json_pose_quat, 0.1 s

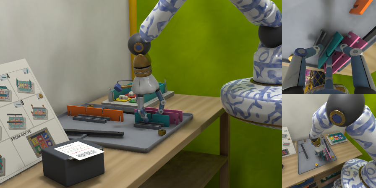R 425 226 839, -2 -17 -98, 0 -98 17, 36, tips 0 -26 147, 22 13 146, -22 13 147. Base. Camera -255 1605 1286, 44 -87 -24, -89 -45 -4
{"arm": {"position": [0.425, 0.226, 0.839], "rotation": [0.087, 0.996, 0.000, -0.008], "gripper": 0.036, "thumb": [0.000, -0.026, 0.147], "index": [0.022, 0.013, 0.146], "middle": [-0.022, 0.013, 0.147]}, "base": [0.000, 0.000, 0.000]}

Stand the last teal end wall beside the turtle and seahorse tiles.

{"arm": {"position": [0.425, 0.226, 0.840], "gripper": 0.024, "thumb": [0.000, -0.018, 0.147], "index": [0.017, 0.010, 0.146], "middle": [-0.016, 0.010, 0.146]}}
